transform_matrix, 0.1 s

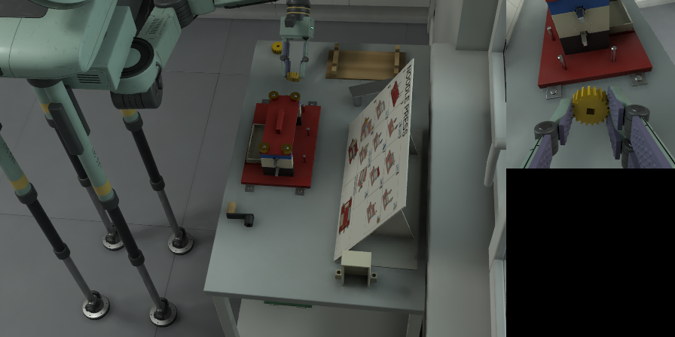R 579 239 59, -2 -78 -63, -99 12 -12, 33. Base. Camera 840 -1179 1560, -17 57 -80, 98 15 -11
matrix: -0.165 -0.986 -0.017 0.579 -0.619 0.117 -0.777 0.239 0.768 -0.118 -0.630 0.059; gripper: 0.033
base: 0.000 0.000 0.000

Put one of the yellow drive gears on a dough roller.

matrix: 0.092 -0.994 -0.062 0.577 -0.424 0.017 -0.906 0.208 0.901 0.109 -0.419 0.061; gripper: 0.025
